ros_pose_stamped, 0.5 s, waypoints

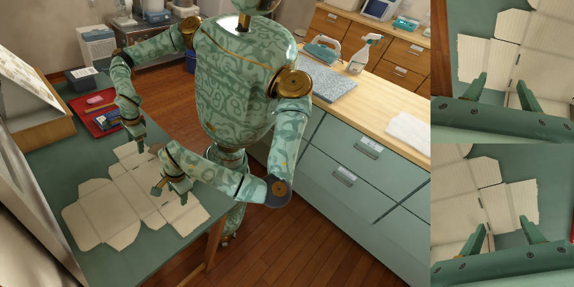R 429 -134 76, 0 0 -100, -1 -100 0, 68. L 436 148 68, -6 0 -100, -1 -100 0, 60. Base. Camera 712 505 785, -54 -45 -71, -73 68 12
right_pose: {position: {x: 0.4292, y: -0.1337, z: 0.0764}, orientation: {x: 1.000, y: -0.003, z: -0.001, w: 0.001}}
right_gripper: {position: 0.0684}
left_pose: {position: {x: 0.4361, y: 0.1480, z: 0.0679}, orientation: {x: -0.999, y: 0.005, z: 0.032, w: 0.001}}
left_gripper: {position: 0.0605}
base: {forward: 0.0000, left: 0.0000, turn_left: 0.000}

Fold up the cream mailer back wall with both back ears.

right_pose: {position: {x: 0.4283, y: -0.1922, z: 0.0304}, orientation: {x: 1.000, y: -0.003, z: -0.003, w: -0.015}}
right_gripper: {position: 0.0732}
left_pose: {position: {x: 0.4302, y: 0.2199, z: 0.0339}, orientation: {x: -1.000, y: 0.005, z: -0.002, w: -0.015}}
left_gripper: {position: 0.0755}
